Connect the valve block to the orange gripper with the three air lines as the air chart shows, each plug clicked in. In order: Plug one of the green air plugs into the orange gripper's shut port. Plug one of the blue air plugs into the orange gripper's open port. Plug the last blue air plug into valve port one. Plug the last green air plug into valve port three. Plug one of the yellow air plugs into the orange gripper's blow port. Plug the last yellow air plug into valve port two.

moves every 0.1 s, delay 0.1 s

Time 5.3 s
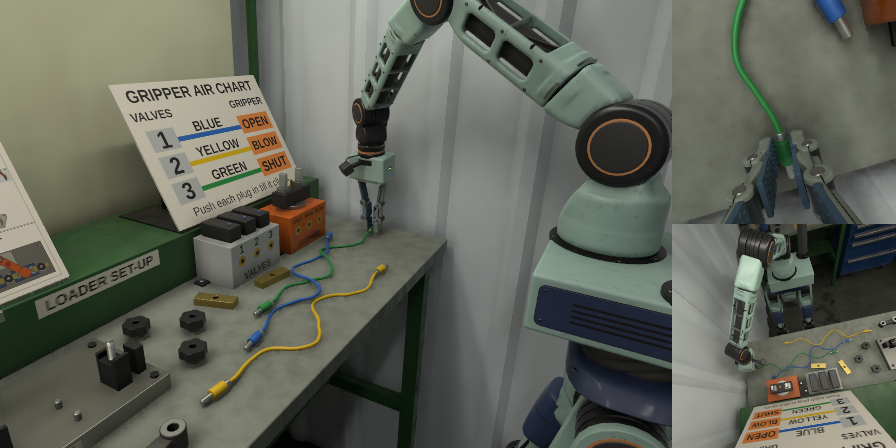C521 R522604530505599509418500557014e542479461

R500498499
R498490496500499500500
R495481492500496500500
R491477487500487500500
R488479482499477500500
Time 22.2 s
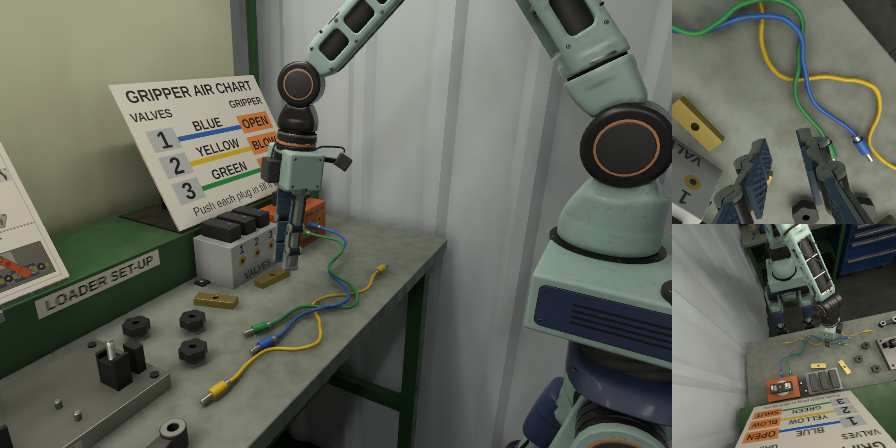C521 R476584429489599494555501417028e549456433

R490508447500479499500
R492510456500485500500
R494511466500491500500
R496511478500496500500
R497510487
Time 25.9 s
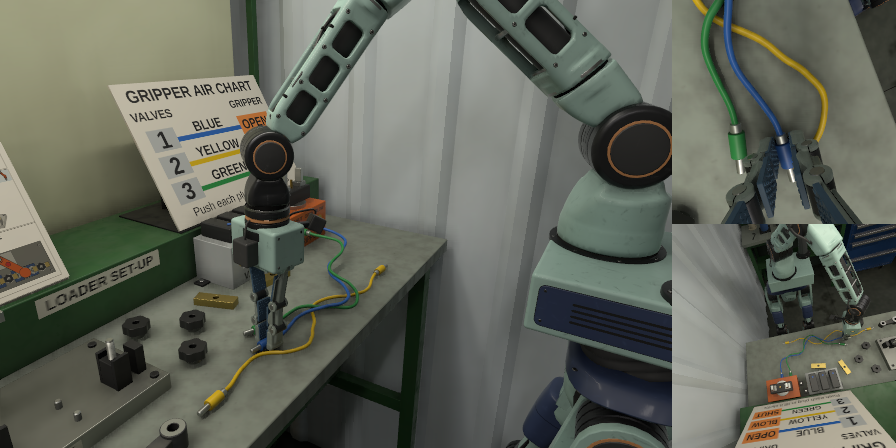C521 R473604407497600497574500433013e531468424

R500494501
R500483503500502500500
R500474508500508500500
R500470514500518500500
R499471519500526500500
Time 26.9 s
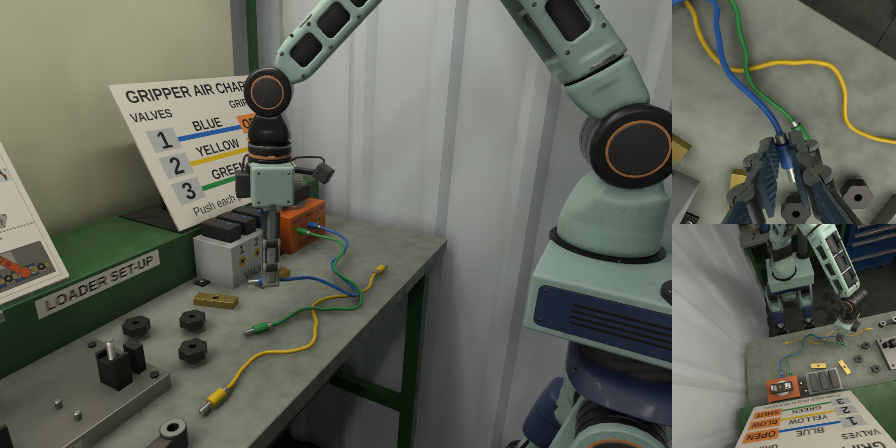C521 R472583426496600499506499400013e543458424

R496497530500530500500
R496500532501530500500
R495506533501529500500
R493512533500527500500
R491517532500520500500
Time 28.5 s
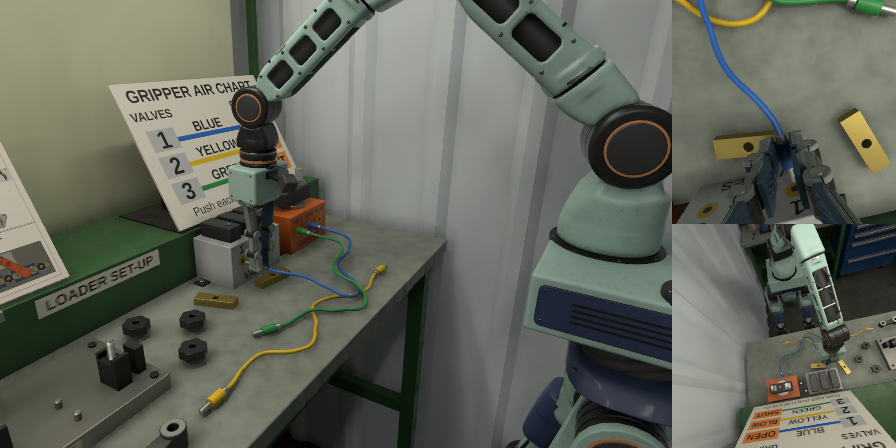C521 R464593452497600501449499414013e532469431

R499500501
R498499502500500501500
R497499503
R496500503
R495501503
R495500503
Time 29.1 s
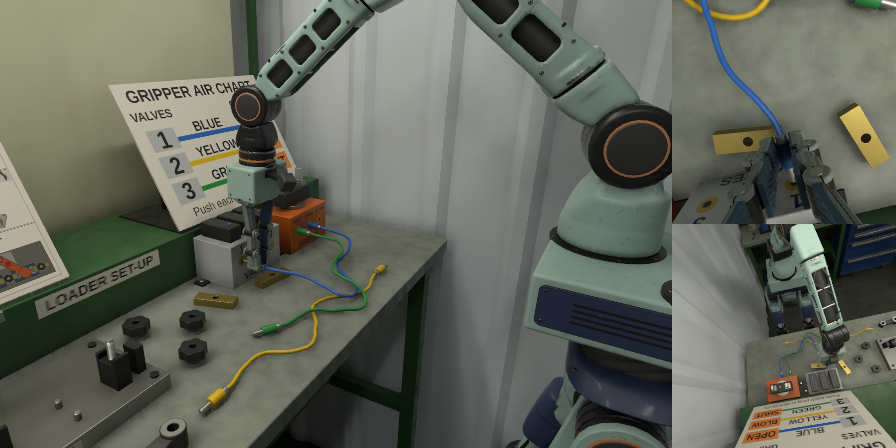C521 R462593454496600501449499414013e532470432

R495500503
R495500503
R494500503
R493500504
R493500504
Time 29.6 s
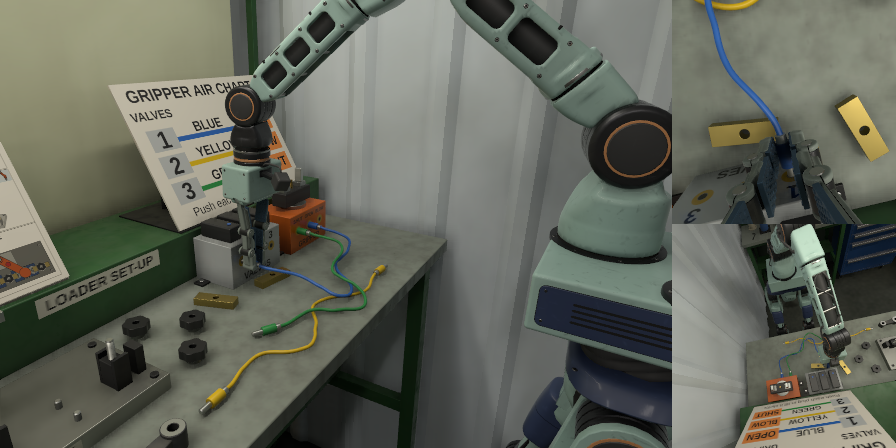C521 R460593455496600501449499414013e530472433

R494500504
R492500504
R491500505501500501500
R489500506
R489500506
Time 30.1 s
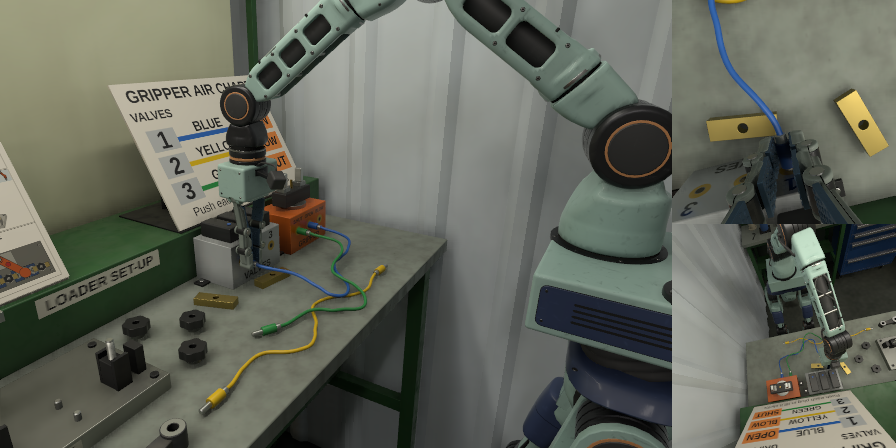C521 R458593456497600501449499414013e529474433

R489500507
R487500508
R485500509
R498501501501500502500
hold
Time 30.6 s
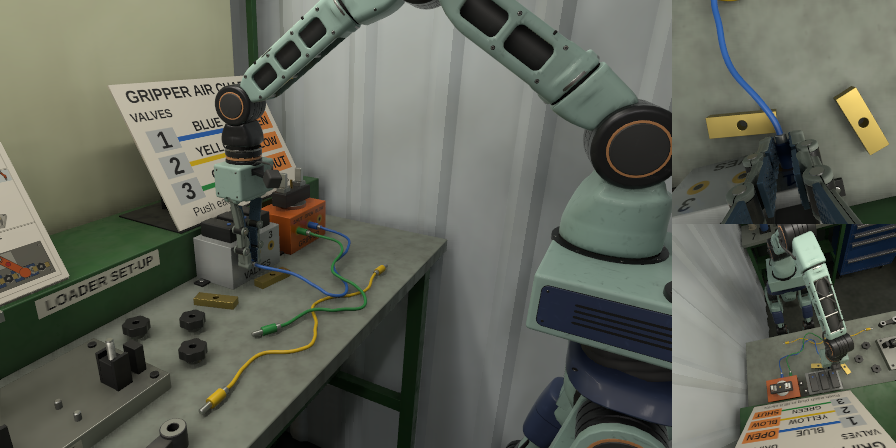C521 R458593456499600500449499414013e528475434

hold
hold
hold
hold
R500499500501500502500
R502499499
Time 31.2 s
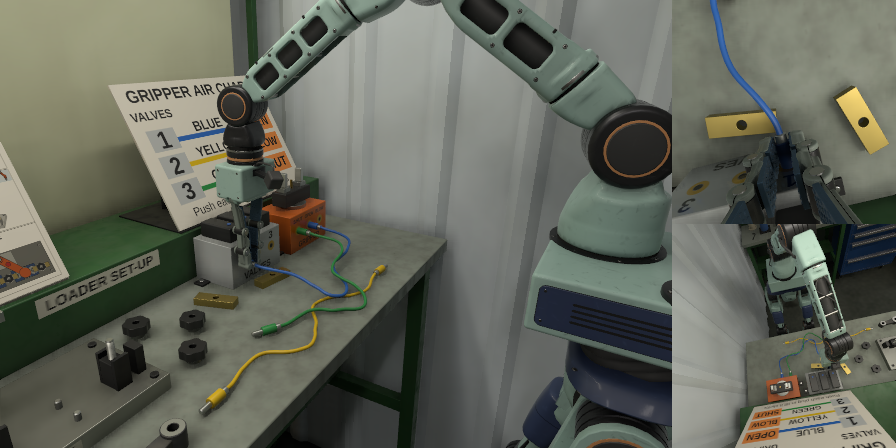C521 R458593456497600501449499414013e529474433

R502499499
hold
hold
R501499499500500500514
hold
R503490495
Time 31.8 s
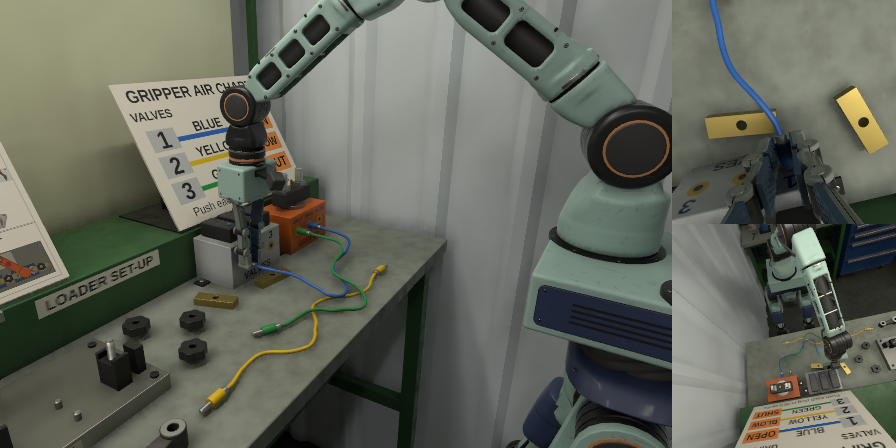C521 R459593455496600501449499414024e530473433

R507482488500498501500
R512479476501488501500
R514481467501477501500
R514487463501471501500
R513494464500469502500
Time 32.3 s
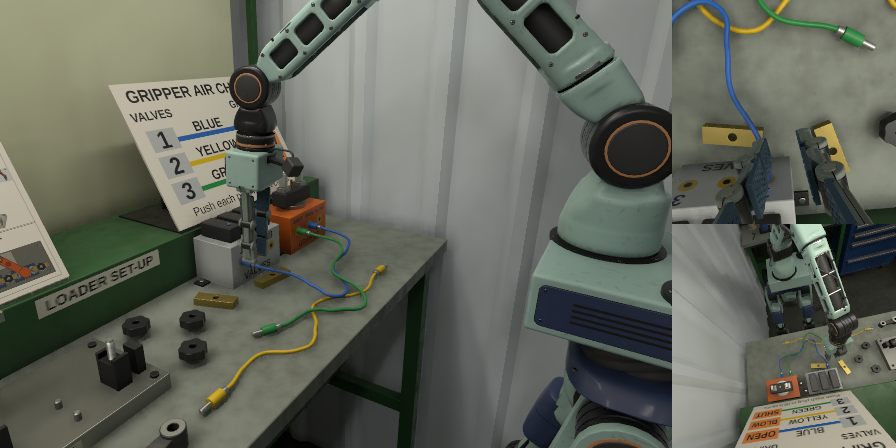C521 R464584442493600502477500403028e539462427

R512499465500469502500
R512501466500469501500
R511504466499470501500
R510507468499473501500
R509510471499477501500
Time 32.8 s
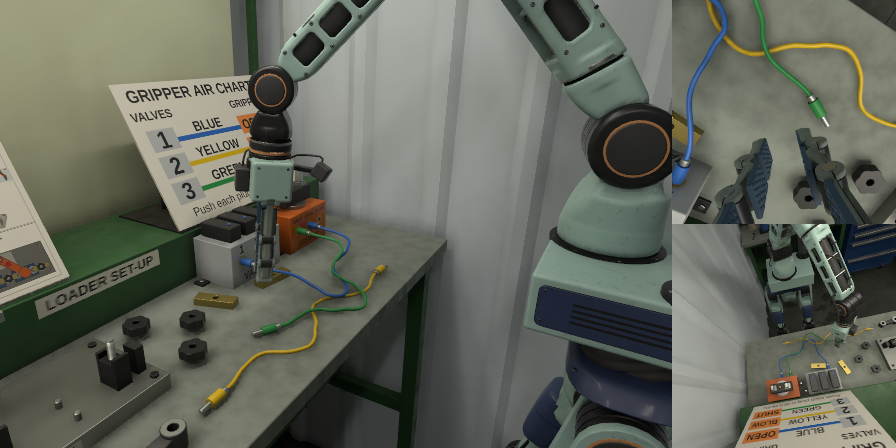C521 R471586422490599497537501407028e544458426

R507512473499481501500
R505513481499489501500
R502512489499495500500
R501508496
R500503499
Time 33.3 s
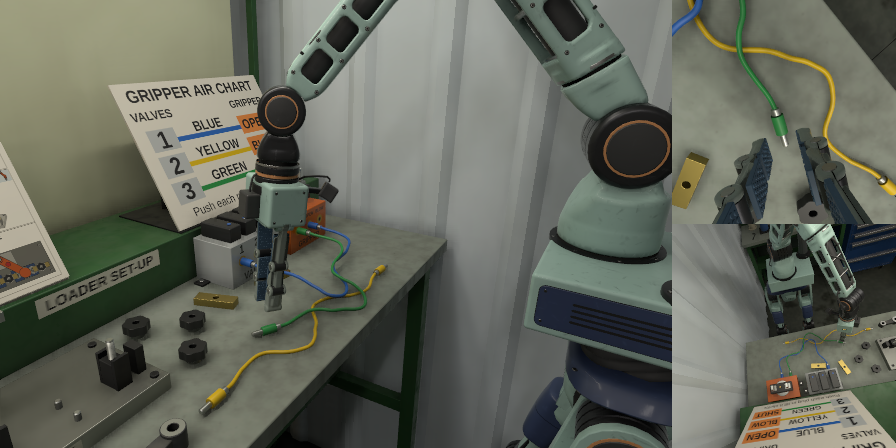C521 R473591414490599494551500414028e541460426

hold
hold
R502509504
R504518507
R502523505
R500522502
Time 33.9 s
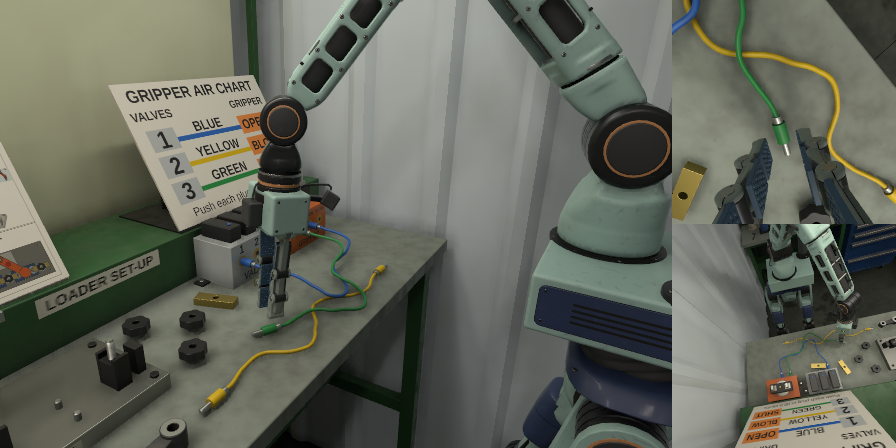C521 R474597416490599494551500414028e538462427

R499519500
R499513500
R500506499
hold
hold
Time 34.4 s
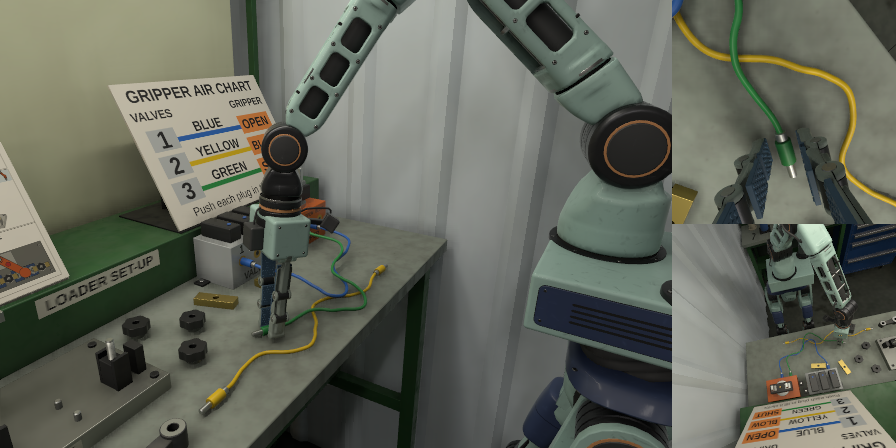C521 R473603416490599494550500414028e535466427

hold
R500500500500500500472
hold
hold
hold
hold
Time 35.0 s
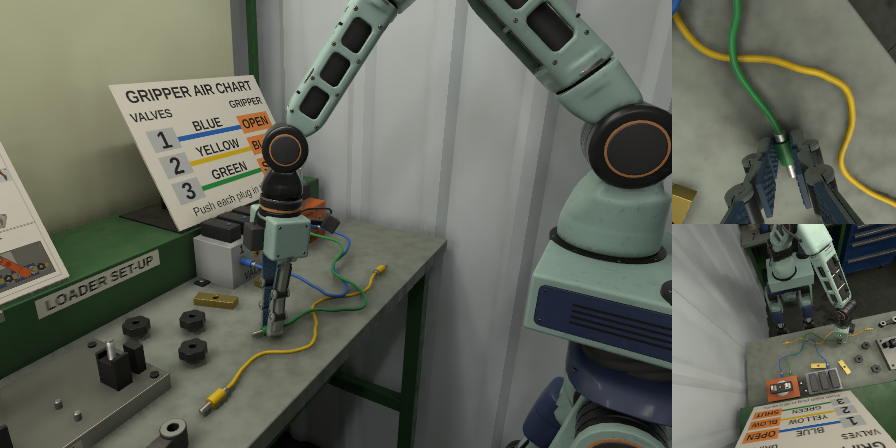C521 R473603416490599494550500414014e535466427

hold
R500498501
R501488503
R502476506500503500500
R505465515500511500500
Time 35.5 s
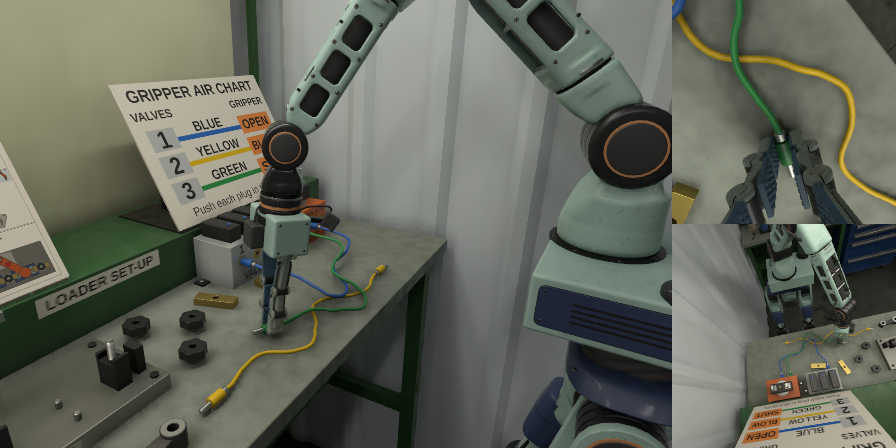C521 R473600417489599494550500413014e538463427

R507459526500520499500
R508462535500527499500
R507471541500531500500
R506480544500532500500
R505487546500531499500
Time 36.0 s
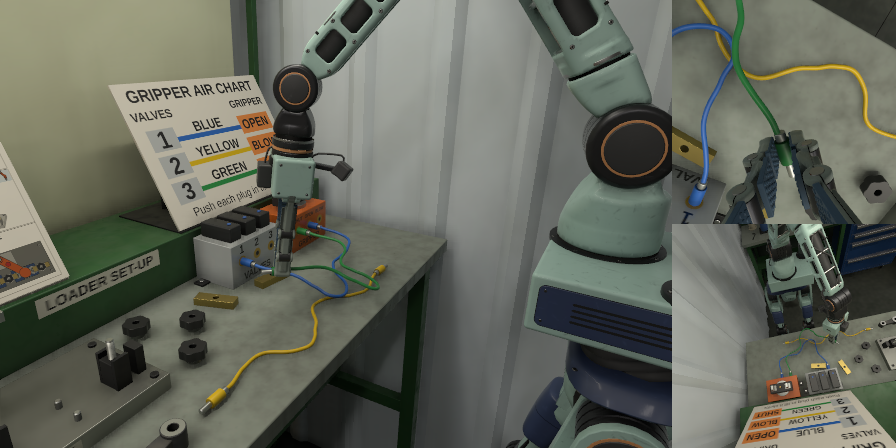C521 R478581436488599499501500400014e551453427

R505495550500532499500
R504503552501531500500
R502513550501525500500
R499521547501519500500
R496525538501511500500
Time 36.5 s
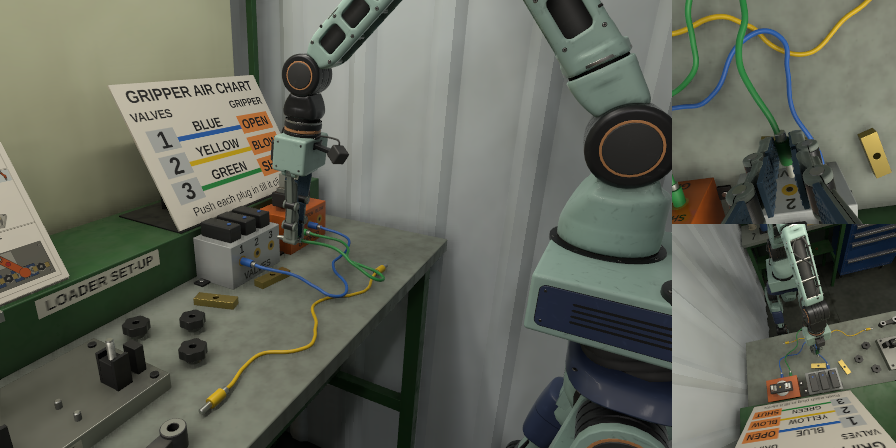C521 R480583461490599504455499411014e547457433

R493525526
R491518516
R490510510
R493504505
hold
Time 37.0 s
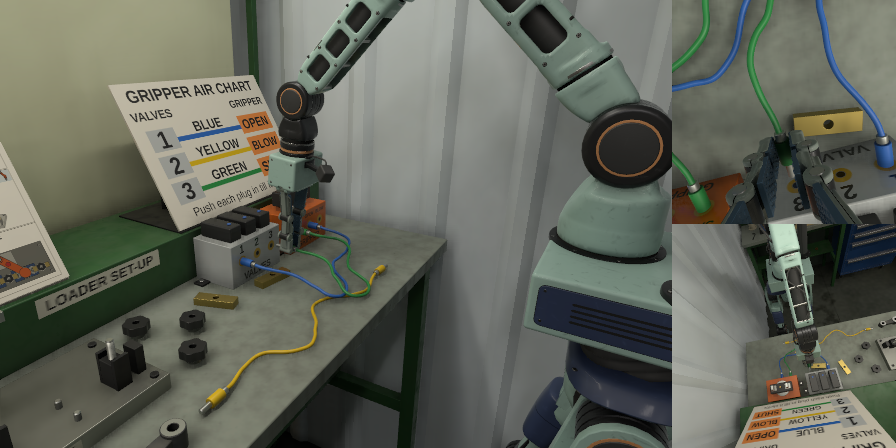C521 R475593472490599506449500414014e541465439

hold
hold
R500500500
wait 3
R498500500500500501500
R497501501
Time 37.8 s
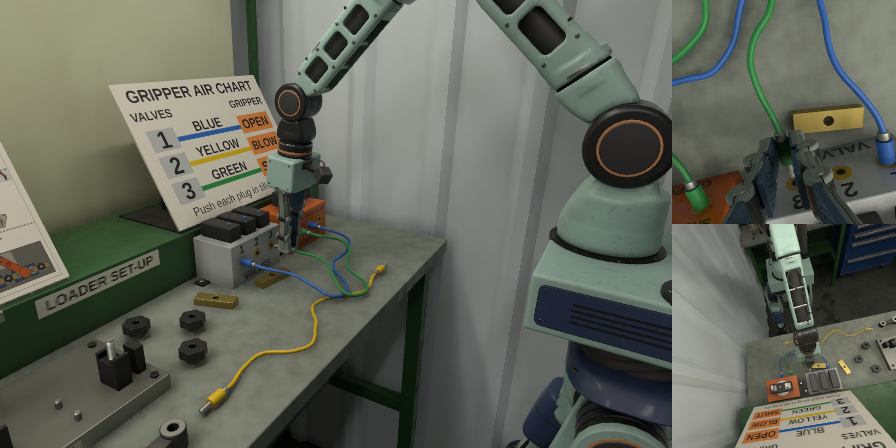C521 R475593472489599506449500414014e541465439

R496501502
R495500503
R495500503
R496500503
R495500503
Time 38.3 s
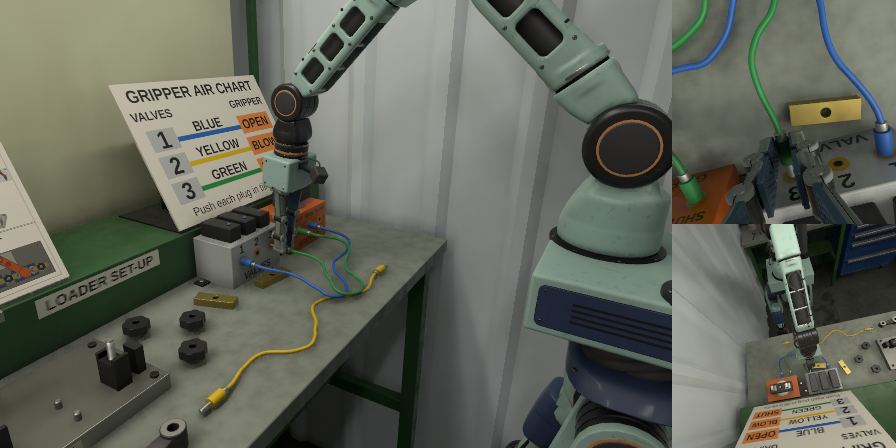C521 R472593474489599506449499414014e539466440

R495500503
R495500503
R494500504
R493500504
R493500504
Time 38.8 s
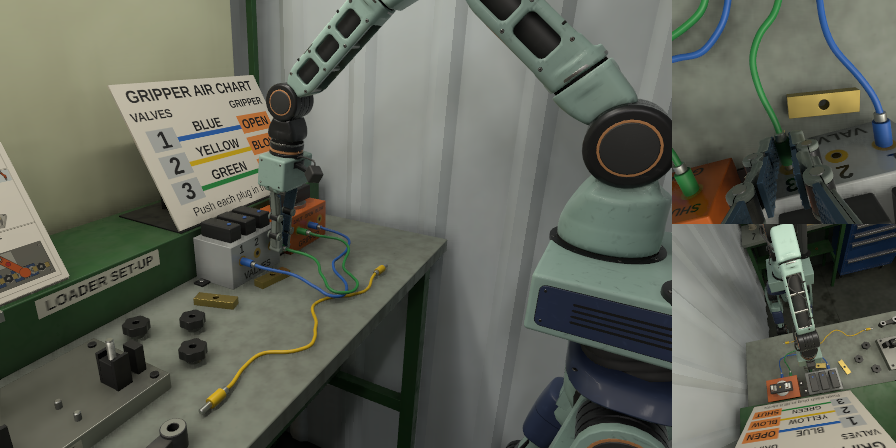C521 R471593475490599505449499414014e538468441

R492500505
R491500505
R489500506
R489500506
R489500507
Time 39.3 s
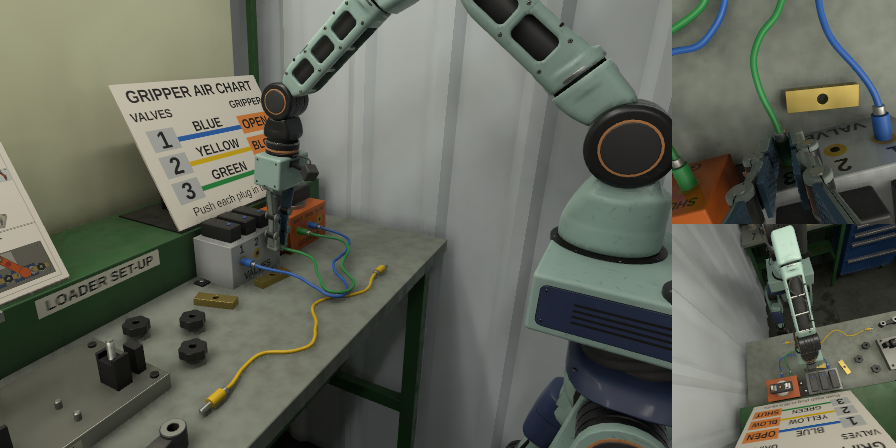C521 R469593475491599505449499414014e537470441

R487500508
R485500509
R498502501500500500500
hold
hold
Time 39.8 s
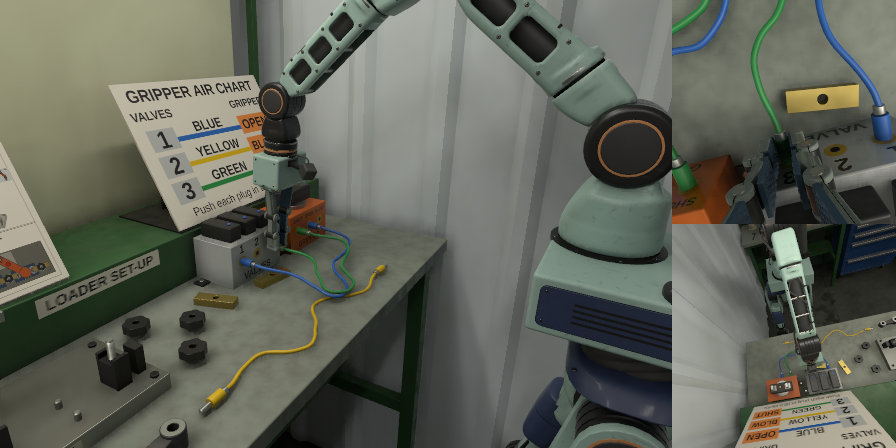C521 R469593476492600504449499414014e537470441

hold
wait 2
R501501500
R503501499
R503501498
hold
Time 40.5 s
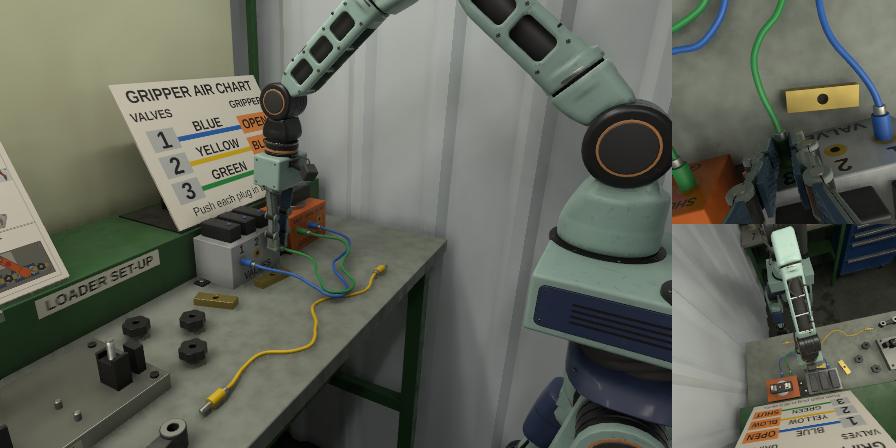C521 R469593475491599505449499414014e537469441

hold
R502501499500500499514
R502499500
R505489499
R512479498500502500500
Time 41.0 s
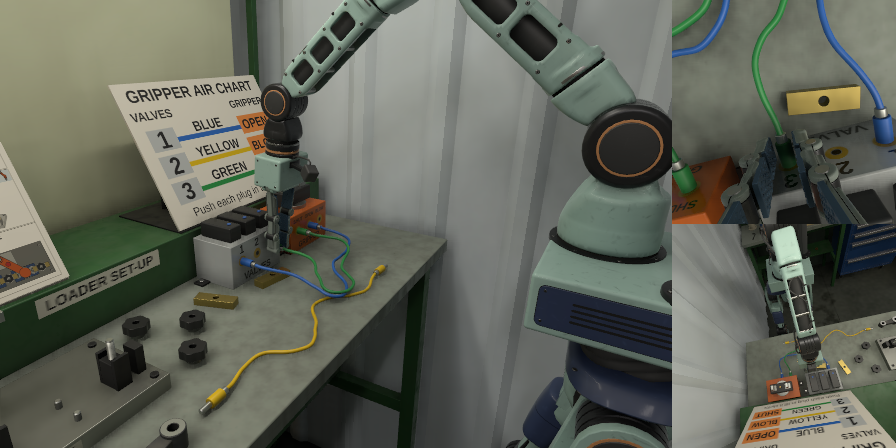C521 R470592475492600505449500414028e538468440

R524477496500512500500
R533480496500523500500
R534486495499529500500
R534492496499532500500
R532496497500533499500
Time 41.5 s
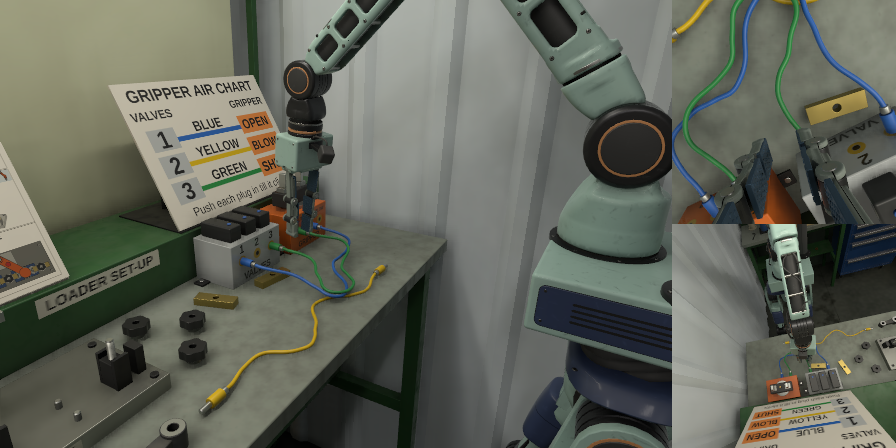C521 R487582473493599507419498442028e548456432

R530498497500533499500
R529500498500533499500
R529501499500532499500
R529503498500532499500
R530504498501532499500
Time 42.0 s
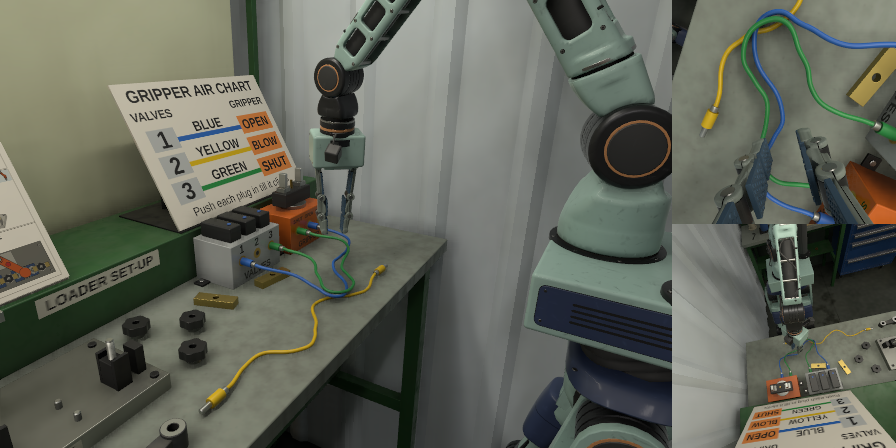C521 R503582472499600509400499501028e552452425

R530506499501531499500
R531508499500530500500
R528511499500525500500
R524512499500520499500
R517513500500512499500
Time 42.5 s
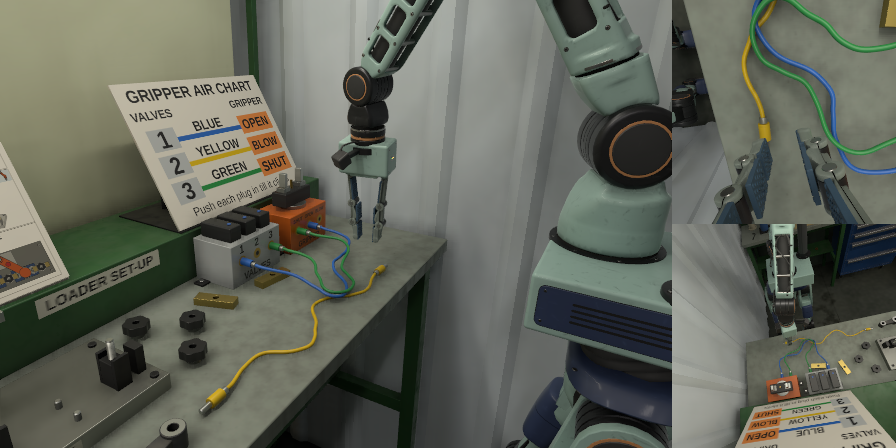C521 R517587471503600509411499546028e553451422

R510513501
R505508501
R502503500500500500500
hold
hold
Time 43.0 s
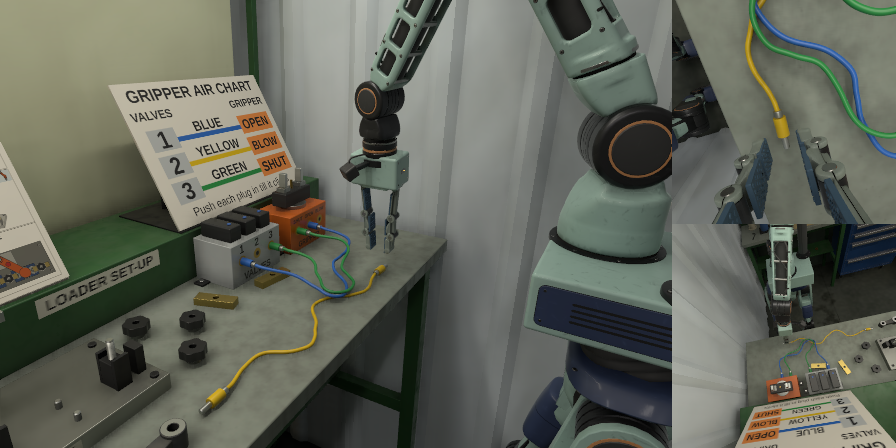C521 R521591471504600508415499553028e552452423

R499510498
R499520496501501500500
R500525497
R501524499
R501519501
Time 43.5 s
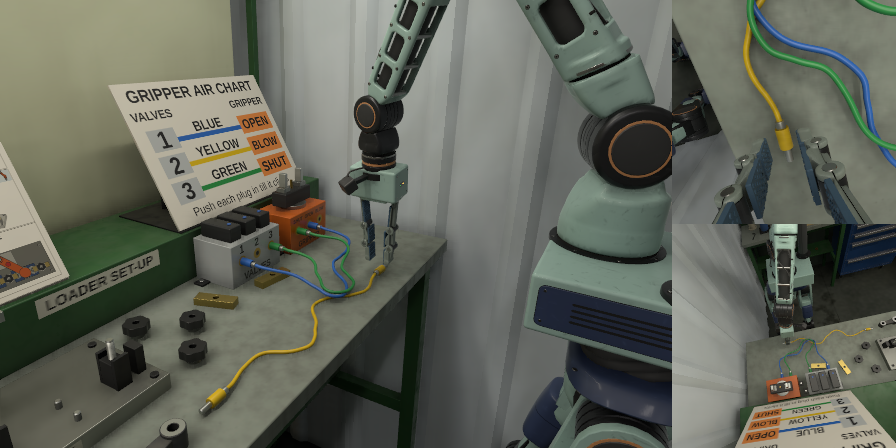C521 R521599470505599509416499554028e545457426

R501512501
R500506501
hold
hold
hold
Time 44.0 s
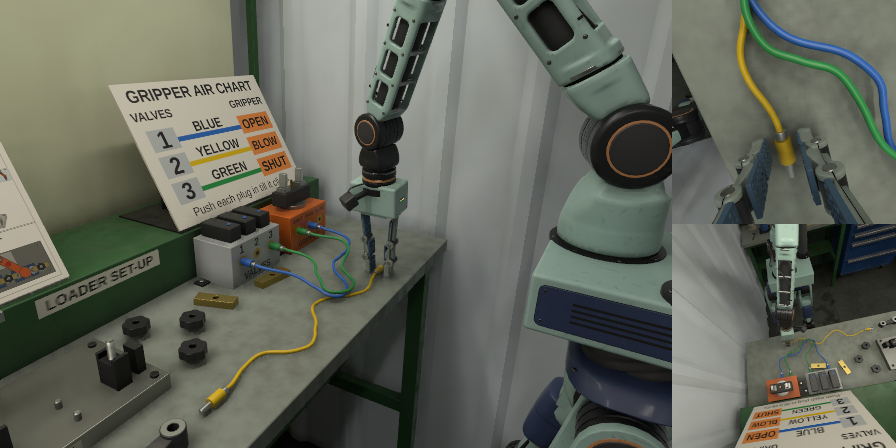C521 R521604471505599509416499554028e543459428

R500500500500500500472
hold
hold
hold
hold
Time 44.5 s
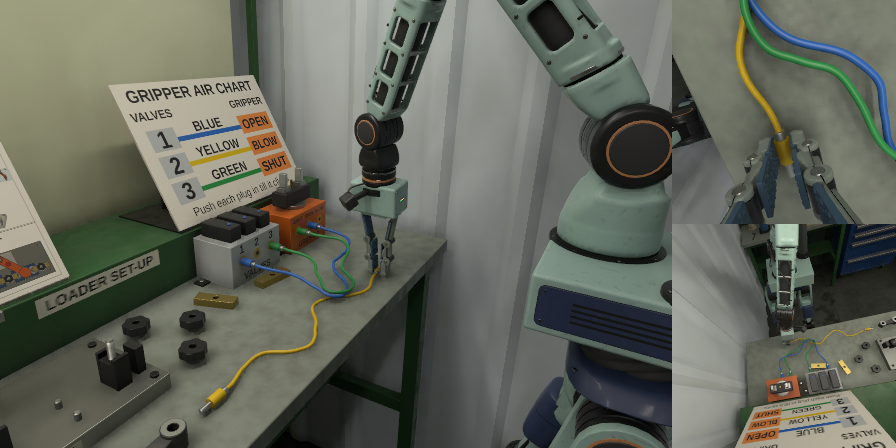C521 R521604471505599509416499554014e543459428

hold
R499494500
R498483501500499500500
R497475505500492500500
R494472512500481500500
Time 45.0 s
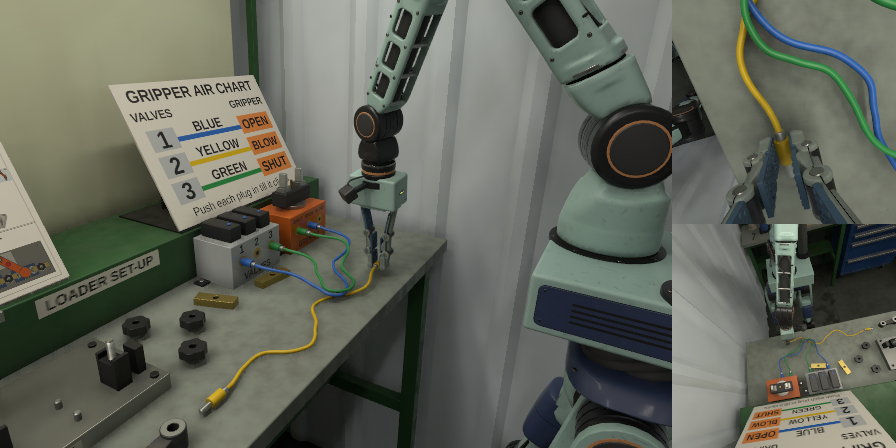C521 R520598471504599510413498549013e547455426

R492475517500474499500
R492479519500471499500
R491484521500470500500
R491487522500469500500
R491491522500469500500
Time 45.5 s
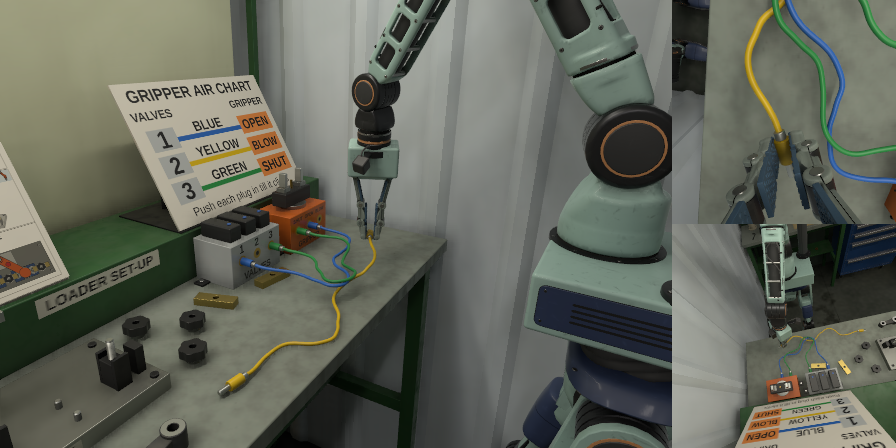C521 R515586483498599511400499491013e556452431

R490493523500469501500
R491495523500470500500
R491496524500469500500
R490499525500469501500
R489502526500469501500
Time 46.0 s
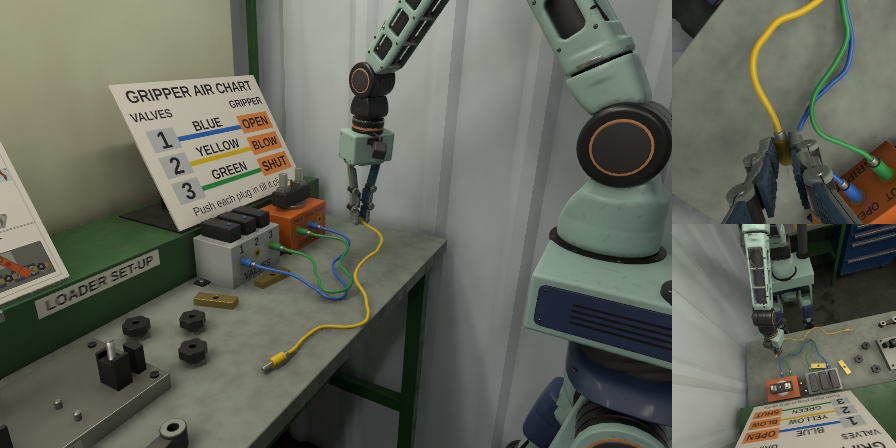C521 R511584495493599509419499442013e559454443

R487505527500470500500
R486509528500472500500
R485513527501479501500
R484517524501491501500
R484515519
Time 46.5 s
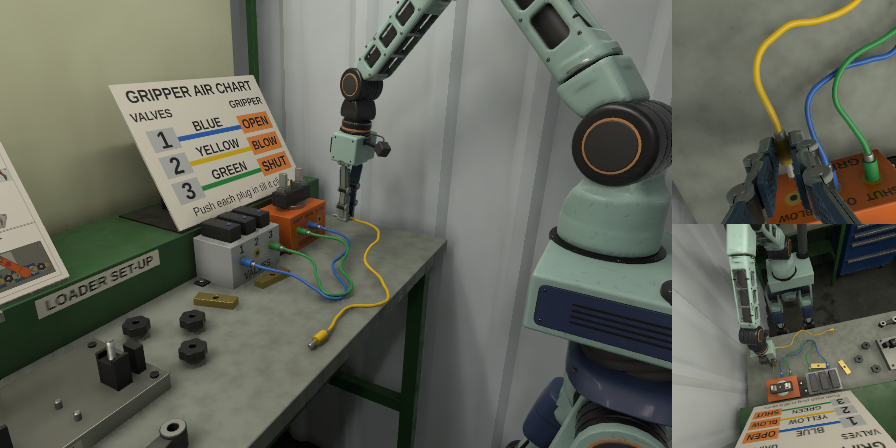C521 R503590510490599505449499414013e557464458

R486511513
R491505507
hold
hold
hold
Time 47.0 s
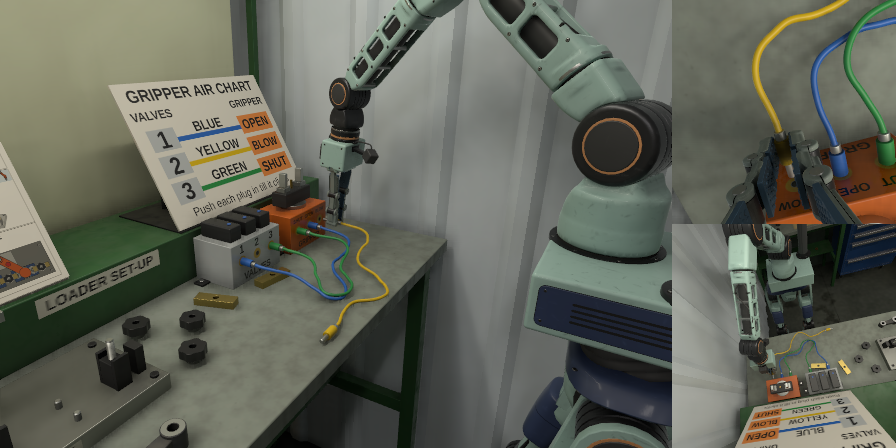C521 R499593513489599506449500414013e554468460

hold
hold
R499501500499499499500
R497501501
R495501502
R495500503500499500500
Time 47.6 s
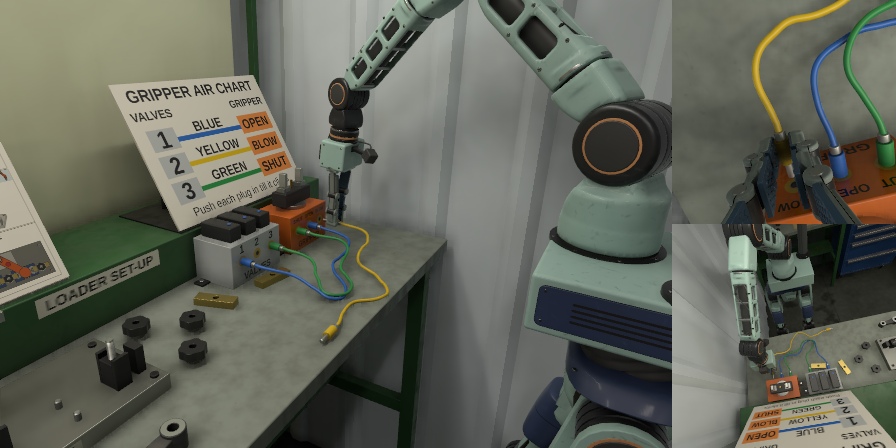C521 R498593514490599505449499414013e553470461

R496500503
R495500503
R495500503
R495500502
R494500503
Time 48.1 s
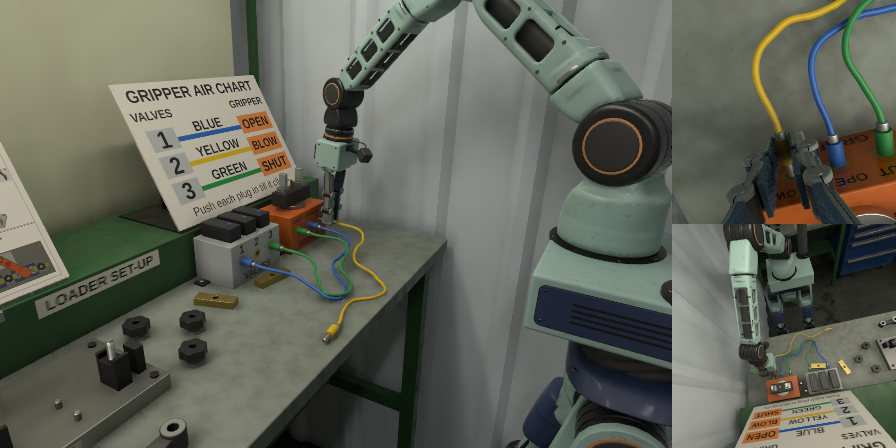C521 R496593515491599504450499413013e552472462

R493500504
R494500503
R493500503
R493500504
R492501504
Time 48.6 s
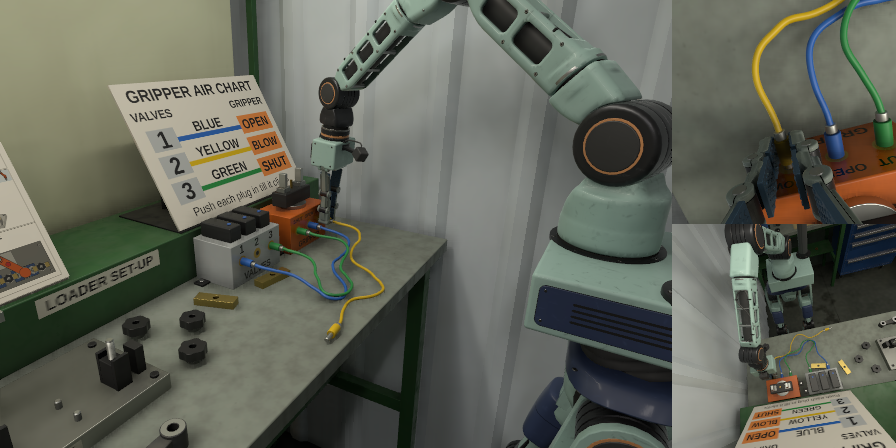C521 R494593516491600504450499413013e550473463

R491501505
R489501506
R489501506
R489501506
R487501507
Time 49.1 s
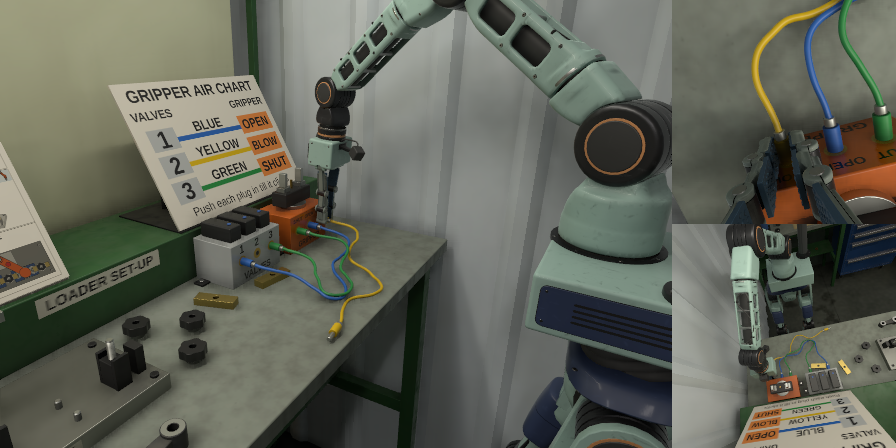C521 R493593517492600503450499413013e549475463

R485501508
R498501501501500502500
hold
R498501501501500501500
R498500501
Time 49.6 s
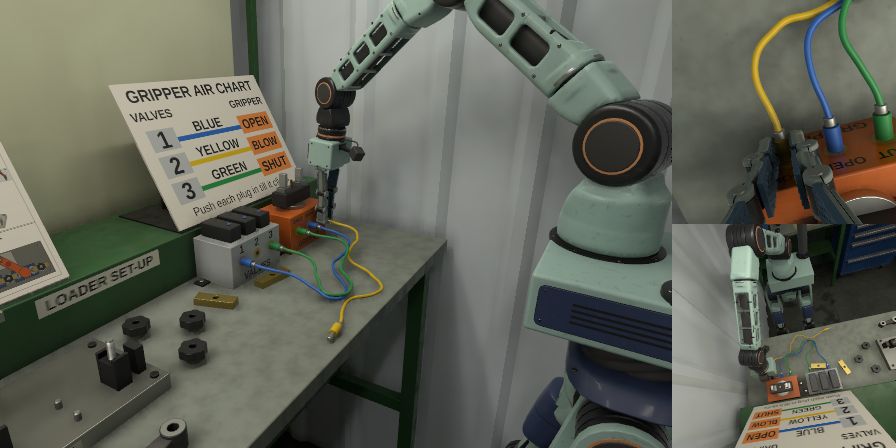C521 R493593517491600504450499413013e549475463

hold
hold
R500500500501500502500
R502500499
R502499498
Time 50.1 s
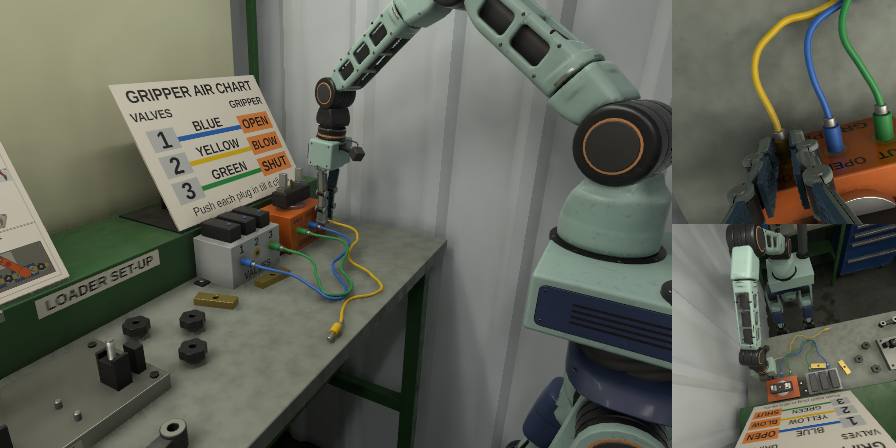C521 R493593517490599505450499413013e550473463

hold
hold
R501500499500500500514
R501499499
R503492494
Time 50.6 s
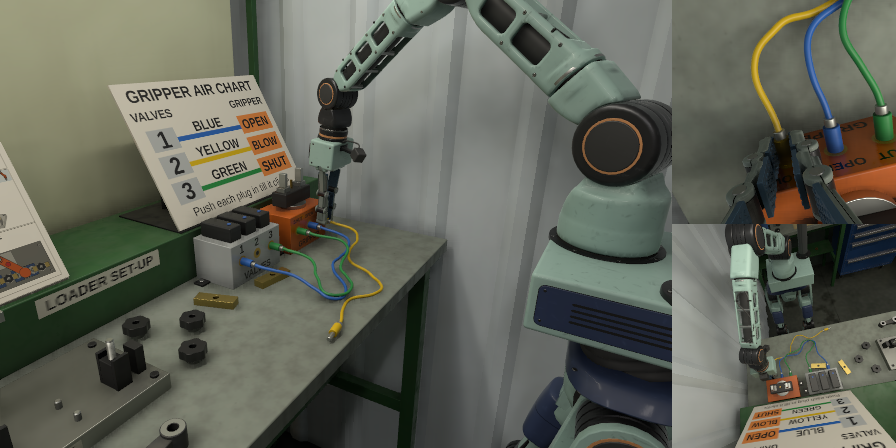C521 R493593517490599505450499414020e550473463

R504484485500499500500
R505480469500496500500
R506481455500492500500
R506485447500483499500
R506490443500475499500
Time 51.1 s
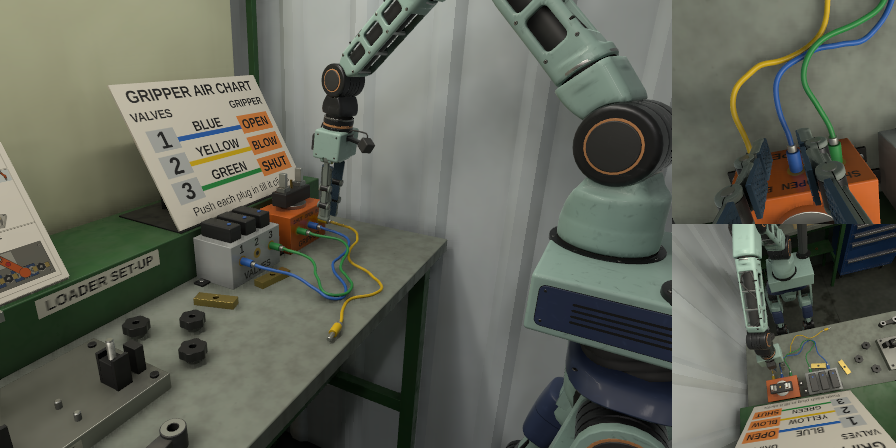C521 R496584498489599504462500407028e556461452

R505494444499470499500
R504496448499469499500
R503498451499469500500
R503499452499469500500
R503500453499469500500
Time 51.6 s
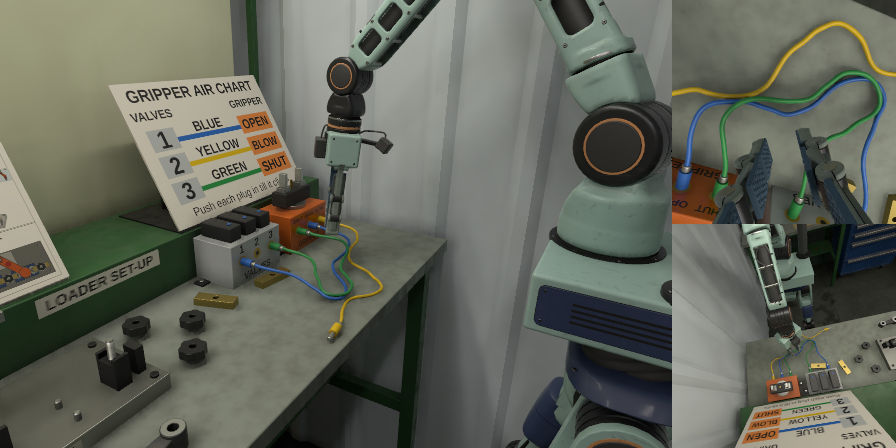C521 R498582469489599499520501402028e563452443

R503501454499469500500
R503502453499469500500
R503502453499470500500
R502504452500470500500
R502506449500470500500
